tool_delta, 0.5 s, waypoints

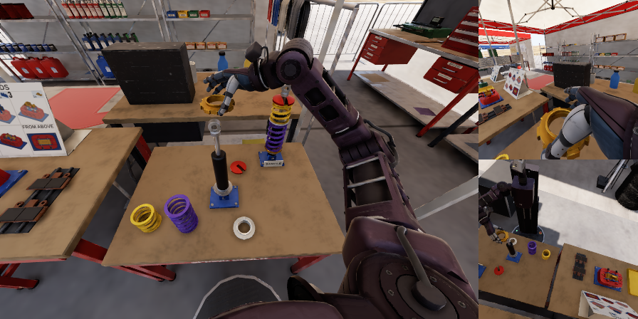R -65 200 387, -69 68 -22, -41 -12 90, 81, tips 6 -4 104, 21 112 91, 3 104 102, -13 93 99, -32 81 88. Base. Head -17 48. Camera 1374, 0 74 67, 100 0 0

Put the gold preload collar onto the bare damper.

R512482517509501492500t493530500i500499500m500500500r503484503l504490503 B500500500
